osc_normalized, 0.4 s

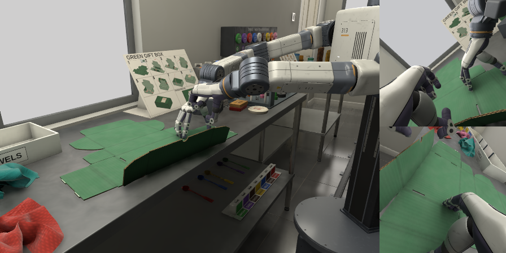R 740 22 15, -4 13 -99, 91 40 2, 96, tips 16 -10 122, 21 106 124, 3 107 125, -11 108 121, -28 105 102. L 761 154 116, 27 -34 -90, -54 72 -43, 27, tips 16 -18 107, 16 -75 108, 6 -44 75, -10 -40 66, -21 -39 60. Base. Camera 950 902 348, -20 -92 -33, -98 21 -2

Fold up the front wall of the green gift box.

[0.000, 0.000, 0.000, 0.000, 0.000, 0.000, -0.80, 0.000, 0.000, 0.000, 0.000, 0.000, 0.000, 0.007, -0.002, 0.002, 0.000, 0.000, 0.000, 0.000, 0.000, 0.000, -0.149, 0.111, 0.074, 0.096, 0.072, -0.171, 0.46, -0.001, -0.007, -0.007, 0.000, 0.000, 0.000, 0.000, 0.000, 0.000, 0.000, 0.000, 0.000, 0.000, 0.000, 0.000, 0.000, 0.000, 0.000]
